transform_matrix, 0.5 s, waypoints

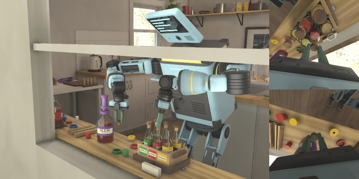R 340 -322 111, 0 0 -100, -48 87 0, 25. L 448 83 200, 13 -16 -98, 78 63 1, 25. Base. Camera 1445 916 599, -70 -70 -18, -71 71 0
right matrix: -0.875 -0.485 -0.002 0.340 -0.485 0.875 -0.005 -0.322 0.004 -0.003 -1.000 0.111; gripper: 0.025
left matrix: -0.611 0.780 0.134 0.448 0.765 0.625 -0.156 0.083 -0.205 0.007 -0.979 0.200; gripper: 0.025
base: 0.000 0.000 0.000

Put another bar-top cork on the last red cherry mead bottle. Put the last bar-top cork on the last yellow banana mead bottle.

right gripper: 0.019
left matrix: -0.611 0.781 0.133 0.448 0.765 0.625 -0.157 0.083 -0.206 0.006 -0.979 0.199; gripper: 0.036
